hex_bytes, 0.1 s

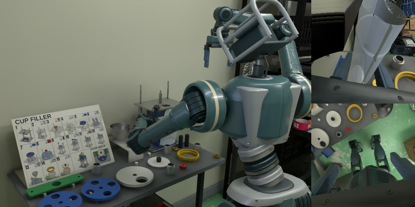R 278 191 1324, 0 100 0, 91 0 41, 110. L 90 576 1570, 69 36 63, 62 16 -77, 44. Base. Camera 705, 1 27 96, 100 -3 0

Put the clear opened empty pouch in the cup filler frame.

8008008008008008000007F47948077E87FB7A69E4800800800
